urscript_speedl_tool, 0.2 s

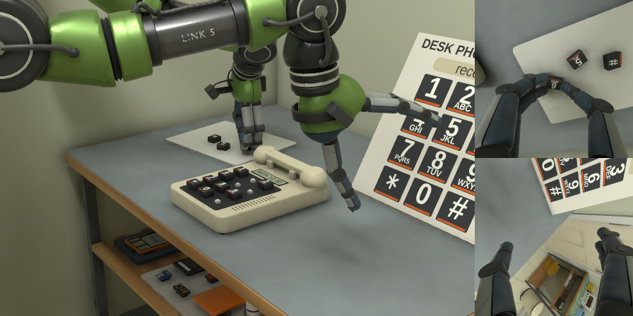R 190 327 848, 71 68 17, 66 -73 15, 126, tips 0 -75 146, 12 74 147, -12 74 147. L 7 470 1339, 0 100 0, -33 0 94, 18, tips 0 19 145, 12 -16 146, -12 -16 146. Base. Camera 1339, -1 35 93, 100 3 0

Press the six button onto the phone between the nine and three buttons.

speedl(in_tool([0.000, 0.001, 0.002, 0.00, 0.00, 0.00]), a=5) # right
rq_move(0) # right
set_thumb([0.000, 0.000, 0.000]) # right
set_index([0.000, 0.000, 0.000]) # right
set_middle([0.000, 0.000, 0.000]) # right
speedl(in_tool([0.019, -0.059, -0.091, -0.02, -0.61, -0.05]), a=5) # left
rq_move(249) # left
set_thumb([0.000, 0.000, 0.000]) # left
set_index([0.000, 0.000, 0.000]) # left
set_middle([0.000, 0.000, 0.000]) # left
set_base([0.000, 0.000, 0.00])
